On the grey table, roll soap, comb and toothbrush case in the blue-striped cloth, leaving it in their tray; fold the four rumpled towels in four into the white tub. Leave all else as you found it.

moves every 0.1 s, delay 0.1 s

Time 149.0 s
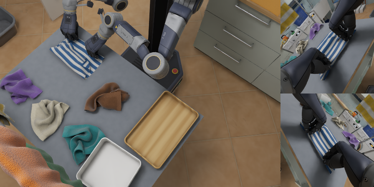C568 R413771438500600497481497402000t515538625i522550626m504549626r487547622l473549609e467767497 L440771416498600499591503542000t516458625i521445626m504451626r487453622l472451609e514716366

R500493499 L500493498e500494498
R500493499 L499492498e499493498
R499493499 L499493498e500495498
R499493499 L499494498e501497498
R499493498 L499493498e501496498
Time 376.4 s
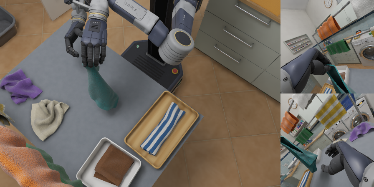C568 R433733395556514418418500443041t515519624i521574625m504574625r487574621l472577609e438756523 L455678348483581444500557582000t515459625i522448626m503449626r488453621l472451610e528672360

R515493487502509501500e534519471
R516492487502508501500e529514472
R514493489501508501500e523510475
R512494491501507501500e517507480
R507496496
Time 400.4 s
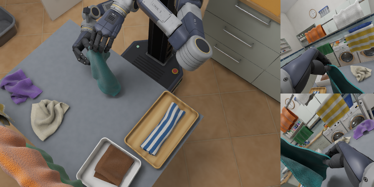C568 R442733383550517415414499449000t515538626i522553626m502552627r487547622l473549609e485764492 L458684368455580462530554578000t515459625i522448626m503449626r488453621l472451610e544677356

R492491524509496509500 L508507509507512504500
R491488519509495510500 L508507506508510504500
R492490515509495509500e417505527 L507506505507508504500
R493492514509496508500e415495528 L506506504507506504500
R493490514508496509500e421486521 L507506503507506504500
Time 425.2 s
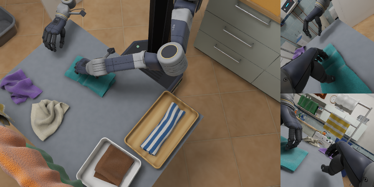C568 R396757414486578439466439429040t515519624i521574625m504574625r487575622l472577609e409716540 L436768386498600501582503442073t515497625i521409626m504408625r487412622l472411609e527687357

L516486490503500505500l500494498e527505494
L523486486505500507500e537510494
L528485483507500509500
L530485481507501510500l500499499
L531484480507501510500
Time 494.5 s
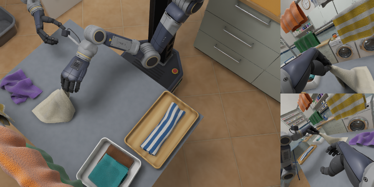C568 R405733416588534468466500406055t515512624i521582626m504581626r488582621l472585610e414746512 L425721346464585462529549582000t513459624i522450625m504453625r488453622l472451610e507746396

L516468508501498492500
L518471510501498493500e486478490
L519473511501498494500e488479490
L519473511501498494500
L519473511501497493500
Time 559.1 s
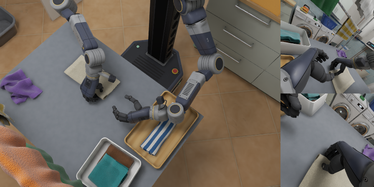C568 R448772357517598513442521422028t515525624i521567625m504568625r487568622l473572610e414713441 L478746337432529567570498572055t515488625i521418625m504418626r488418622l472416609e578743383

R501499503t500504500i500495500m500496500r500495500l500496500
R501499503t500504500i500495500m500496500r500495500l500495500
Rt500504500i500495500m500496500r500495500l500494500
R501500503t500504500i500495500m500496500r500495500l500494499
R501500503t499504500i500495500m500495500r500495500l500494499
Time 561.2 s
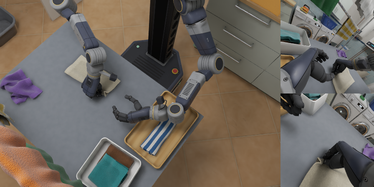C568 R449772359517598513442521422000t514539625i523551626m505552626r487548622l472549609e414713441 L478746337432529567570498572055t515488625i521418625m504418626r488418622l472416609e578743383

R501489502i496478489
R501487502e498492499
R501486502499500500500e497492500
R501486503e497494501
R501485503499500500500e497494501
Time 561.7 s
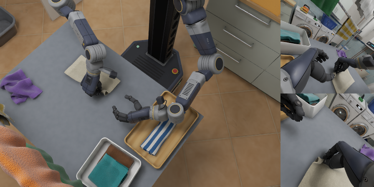C568 R449766359517598512442520421000t514539625i522551626m505552626r487547622l472549609e413710441 L478746337432529567570498572055t515488625i521418625m504418626r488418622l472416609e578743383

R501483503498500500500e496493502
R501481504497500500500
R501477505496500500500
R502474506495500500500
R502473506495500500500
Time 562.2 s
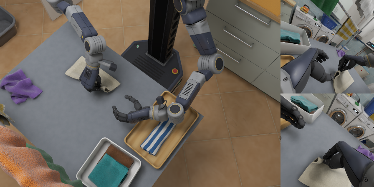C568 R450756360517598507442516420000t514539625i522552626m505552626r487547622l472549609e410707442 L478746337432529567570498572055t515488625i521418625m504418626r488418622l472416609e578743383

R502473506494500500500e494489504
R502473506494500501500
R502474505495500500500
R502476505496499500500
R501482504497500500500
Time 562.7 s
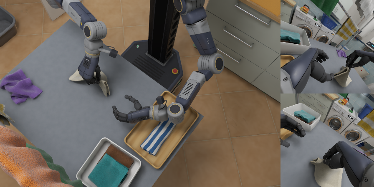C568 R451742362517599497442507419000t514539625i522552626m505552626r487547622l472549609e407702445 L478746337432529567570498572055t515488625i521418625m504418626r488418622l472416609e578743383

R501490503498500500500
hold
hold
hold
hold
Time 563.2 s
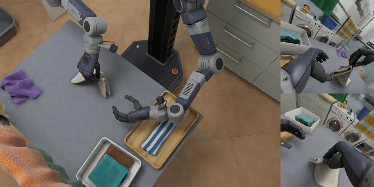C568 R451738363517598495442505419000t514540625i522552626m505552626r487547622l472549609e406700446 L478746337432529567570498572055t515488625i521418625m504418626r488418622l472416609e578743383

hold
hold
hold
L493502509501501501500
L486505517502503503500
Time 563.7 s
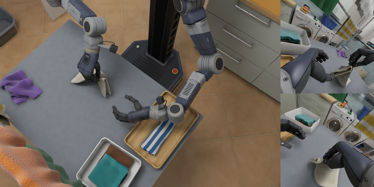C568 R452738363517598495442506419000t514540625i522552626m505552626r487547622l472549609e406700446 L478746337432529567570498572055t515488625i521418625m504418626r488418622l472416609e578743383

L480508523503504504500
L477508526503505504500
L476508527503505504500e488510505
L478508526503503504500e490509505
L482506523502502502500
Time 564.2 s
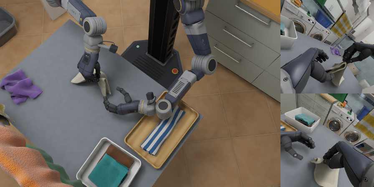C568 R451738363517598495442506419000t514540625i522552626m505552626r487547622l472549609e406700446 L466750350435520574575500566055t515488625i521418625m504418626r488418622l472416609e572748386

L485504519501502501500
L486504518500501501500
L486504518
L488503516
L490502513
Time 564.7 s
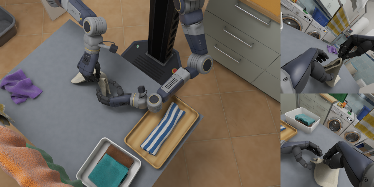C568 R451738363517598495442506419000t514540625i522552626m505552626r487547622l472549609e406700446 L458753360437518575577500564055t515488625i521418625m504418626r488418622l472416609e568752390

L494500508
hold
hold
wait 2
Lt500495500i500504500m500505500r500504500l500505500
Li500505500r500505500l500506500
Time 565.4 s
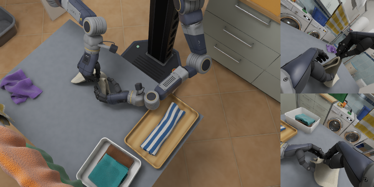C568 R451738363517598495442506419000t514540625i522552626m505552626r487547622l472549609e406700446 L456753362436518575576500565055t515488625i521418625m504418626r488418622l472416609e567753391

Lt500495500i500505500m500506500r500505500l500506500
Lt500496500i500505500m500506500r500505500l500506500
Lt500496500i500505500m500506500r500505500l500506500
Lt500496500i500505500m500506500r500505500l500506500
Lt500496500i500505500m500506500r500505500l500505500
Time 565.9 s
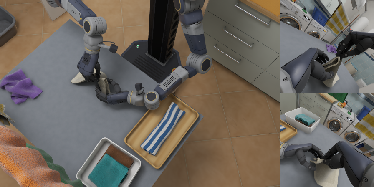C568 R451738363517598495442506419000t514540625i522552626m505552626r487547622l472549609e406700446 L456753362436518575576500565038t515481625i521427625m504428626r488426622l472427609e567753391

Lt500495500i500505500m500506500r500505500l500505500
Lt500495500i500505500m500506500r500505500l500505500
Lt500495500i500505500m500506500r500505500l500505500
Lt500495500i500505500m500506500r500505500l500505500
Lt500494500i500505500m500506500r500505500l500505500
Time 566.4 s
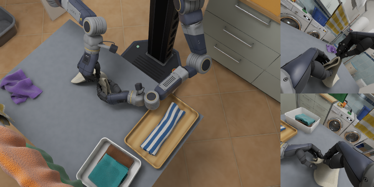C568 R451738363517598495442506419000t514540625i522552626m505552626r487547622l472549609e406700446 L456753362436518575576500565023t515474625i521434625m504438626r488434622l472435609e567753391

Lt500494499i500505500m500506499r500505500l500505500
Lt500495499i500505500m500506499r500505500l501505500
Lt500495500i500505500m500506500r500505500l501505500
Li500505500m500505500r500505500l500505500
Lt500496500i500505500m500505500r500505500l500505500
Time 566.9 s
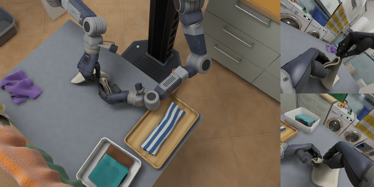C568 R451738363517598495442506419000t514540625i522552626m505552626r487547622l472549609e406700446 L456753362436518575576500565007t515466624i521442625m504447626r488442622l473443609e567753391

Lt500494500i500506500m500506500r500505500l500505500
Lt500493500i500506500m500506499r500505500l500505500
L500500502t500496500i500507499r500505500l500504500
Lt500493498i500504499r500506500
Lt502479493i499511496m501508496
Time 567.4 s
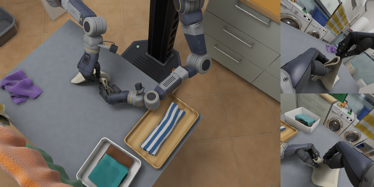C568 R451738363517598495442506419000t514540625i522552626m505552626r487547622l472549609e406700446 L456754362436518575576500565003t515467626i521447626m503449627r487450622l472450609e567753391

Lt503466486i498517493m501512494
Lt505458479i498521490m502514492
hold
Li495519491m503510494
Lt504461480
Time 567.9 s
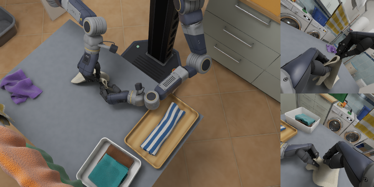C568 R452738363517598495442506419000t514540625i522552626m505552626r487547622l472549609e406700446 L456754362436518575576500565000t516463625i522449626m502452626r487453622l472451609e567753391

Li497521490
Li498522490
Lm501496500r501493500l499494500
Lm501493500
Lm501493500r501493500l500494500
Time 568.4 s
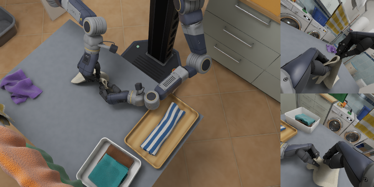C568 R451738363517598495442506419000t514540625i522552626m505552626r487547622l472549609e406700446 L456754362436518575576500565000t516462625i521447626m504448627r488450622l472448609e567753391

Lm500493500r500493500l499492501
Lm500495499r500493500l500492501
Lr499493499l500491500
Lr499493500l501491500
Lr499492500l501491500
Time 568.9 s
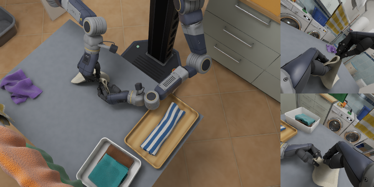C568 R451738363517598495442506419000t514540625i522552626m505552626r487547622l472549609e406700446 L456754362436518575576500565003t515461625i521447626m504439626r488439621l471436610e567753391

Ll501491499
hold
hold
Rt505536482i497479490m500489494r500501500l500501500
Rt503519492i498493497m499501498r500508501l498510501
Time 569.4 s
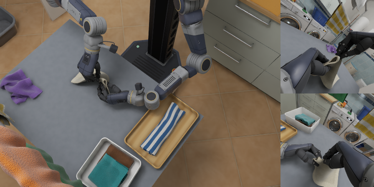C568 R451738363517598495442506419000t514540625i522552626m505552626r487547622l472549609e406700446 L456754362436518575576500565002t514460625i521447627m504439626r487432621l472425609e567753391

Rt501492499i499514500m499514500r498527503l498523502
Rt501475500i499524499m500526500r499526500l500529500
Rt502471500i500525498m500523499r501518499
Rt501480500i500517499m500514499r502507498 Li498524489
Rt500494500i500506500m500504500r501506499l501504499
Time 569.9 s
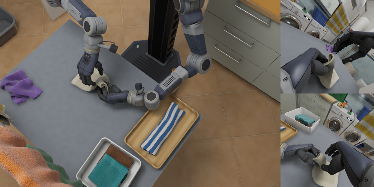C568 R451738363517598495442505419046t515516625i521577625m504578625r487575623l471579610e406700446 L456754362436518575576500565002t514459624i521446627m504439626r487432621l472425609e567753391

Rl501502499
Rt500501500
hold
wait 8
R496491505498499500500
R492483510497499500500e490494512 L500499501
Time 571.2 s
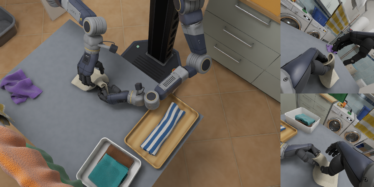C568 R451738363517598495442506419050t515514624i521580625m504580626r487580622l472582609e406700446 L456754362436518575576500565001t514458624i522445627m504439626r487432621l472425609e567753391

R489480514496498501500e488491515 L500497501499500499500
R488480516495497501500e486494519 L500495501498499498500
R486483519494495502500e483499526 L501491500495498496500
R483488522493493504500e482503532 L502485498492497494500
R481493524492491505500e482508539 L502480497490497493500e513481482
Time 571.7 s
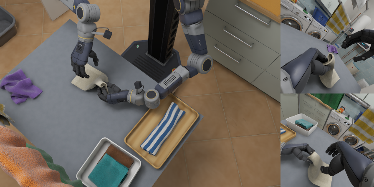C568 R445729370515598487447497416050t515514624i521580625m504580626r487580622l472582609e399698455 L456752362436523574575500566001t514458624i522445627m504439626r487432621l472425609e569752390

R480497526491490505500e484512543 L502477498488496491500
R480499526491490506500e485513548 L501476497487496490500
R480500525491490506500e489515550 L501475497487496490500
R481500524491490506500e494516550 L501476497487496491500
R482500523491491505500e498517550 L502476496487496491500
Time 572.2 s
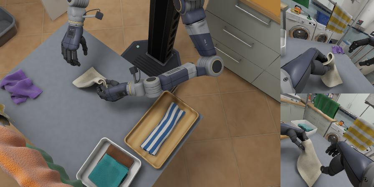C568 R434727382508596473464478409050t515514624i521580625m504579626r487580622l472582609e391703479 L457741359437548561571502571001t514458624i522445627m504439626r487432621l472425609e576739378

R485500520492492505500e501514544 L503476495487496491500
R488501516494493504500e503511536 L504477494487496491500
R491501512495495503500e504508527 L504477493487496491500
R494501509495496502500 L504477492487497492500
R496501506496496501500 L505478491486497492500
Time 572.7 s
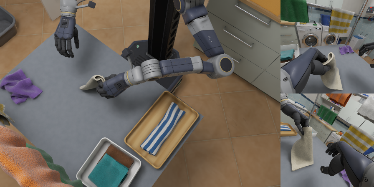C568 R426727391505592461479463410050t515514624i521580625m504579626r487580622l472582609e391710502 L458729355444572541566509575001t513457624i522445627m504438626r487432621l472425609e579720367

R498501503497497500500 L506478490486497492500
R499501502498498500500 L506478489486497492500
R499501502498498501500 L506478489486497492500e498468492
R499502502497498501500 L506478490486497492500e496467493
R499502503497498500500 L506478490486497492500e496468495
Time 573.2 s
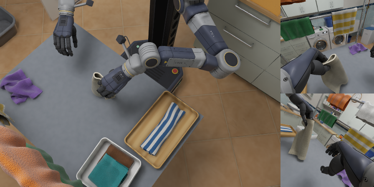C568 R425728392506590456485457411050t515514624i521580625m504579626r487580622l472582609e393713508 L462718348454587518564518575000t513457623i522445627m504438626r487432621l472425609e578703362

R499501503497498500500 L506478490486497492500
R499501502497498500500 L506479489485497492500
R499502502498497501500 L506480489485497492500
R499501502498497501500 L506479490486497492500
R499501502498498500500 L506481491487497493500
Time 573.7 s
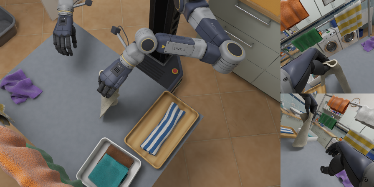C568 R424729393507587452489453413050t515514624i521580625m504579626r487580622l472582609e395715512 L465707341468594490563529572000t513456623i522445627m504438626r487432621l472425609e575687360

R499501502498499500500 L505483492489497494500
R500500502498499500500 L503490495493498496500e494494499
hold
hold
L501499501
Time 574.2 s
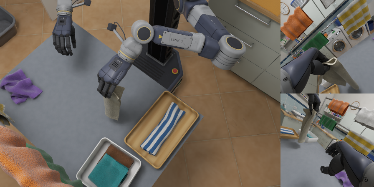C568 R423730394509586449491450414050t515514624i521580625m504579626r487580622l472582609e395716515 L467701336478594474563534570000t513456623i522444627m504438626r487432621l472425609e573680360

hold
R501500501
hold
L502500501
hold
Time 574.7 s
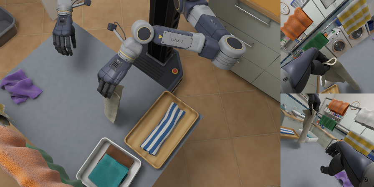C568 R423730394509586449491450414050t515514624i521580625m504579626r487580622l472582609e395716515 L468701336478594474563534570000t513456623i522444627m504438626r487432621l472425609e573680360

hold
hold
hold
hold
hold
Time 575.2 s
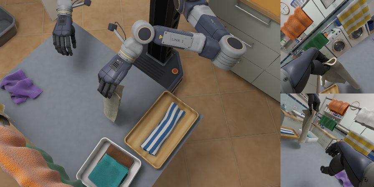C568 R423730393509586449491450414050t515514624i521580625m504579626r487580622l472582609e395716515 L468701336478594474563534570000t513456623i522444627m504438626r487432621l472425609e573681360

hold
hold
hold
hold
hold
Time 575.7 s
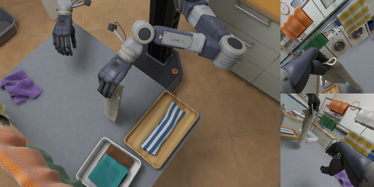C568 R423730393509586449491450414050t515514624i521580625m504579626r487580622l472582609e395716515 L468701336478594474563534570000t513456623i522444627m504438626r487432621l472425609e573681360

hold
hold
hold
hold
hold
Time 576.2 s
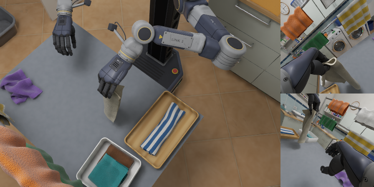C568 R423730393509586449491450414050t515514624i521580625m504579626r487580622l472582609e395716515 L468701336478594474563534570000t513456623i522444627m504438626r487432621l472425609e573681360

hold
hold
hold
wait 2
L504498496500498500500
L508498490500496500500
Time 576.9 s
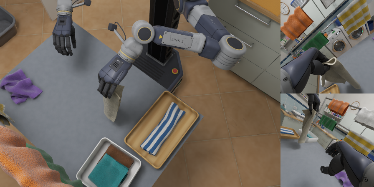C568 R423730393509586449491450414050t515514624i521580625m504579626r487580622l472582609e395716515 L468701336478594474563534570000t513456623i522445627m504438626r487432621l472425609e573681360

L512497484499494500500
L515497480499493500500e503508500
L516496478500492500500e503512499
L516497478500492500500e503508500
L516496477499492500500
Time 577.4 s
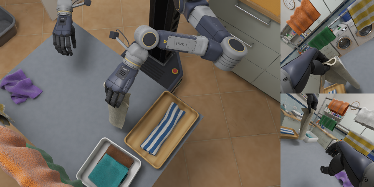C568 R423730393509586449491450414050t515514624i521580625m504579626r487580622l472582609e395716515 L475699326481594471553534577000t513456623i522445627m504437626r487432621l472425609e575683360

L516496478499492500500
L516496478499492500500
L515497478499492500500
L513499480499492500500
L510500481499492500500e500497500
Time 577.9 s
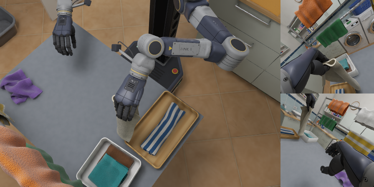C568 R423729393508586449491450414050t515514624i521580625m504579626r487580622l472582609e395716515 L483698313485593468541535584000t512456623i522445627m504437626r487432621l472425609e577684361

L507501483499493501500
L505501485499494501500
L503502486499494500500
L502504486499494500500
L501505486499495500500
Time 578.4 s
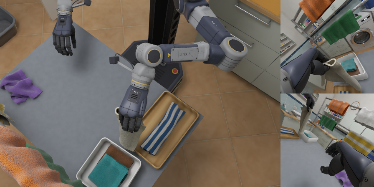C568 R423730393508586449491450414050t515514624i521580625m504579626r487580622l472582609e395716515 L487699303489593465530537588000t512456623i522445627m504437626r487432621l472425609e575684361

L499507487499496500500
L497509488
L495510489
L494510489500501500500e495503498
L493509489499503500500
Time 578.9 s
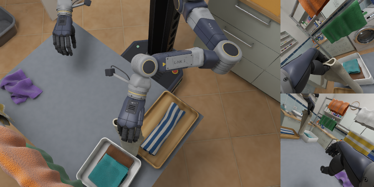C568 R423730393508586449491450414050t515514624i521580625m504579626r487580622l472582609e395716515 L485704296490593464526537589000t512456623i522445627m504437626r487432621l472425609e572686359

L492508488498504501500
L491509487499505501500
L491508486499505500500
L491508487498505501500
L491509487498506501500
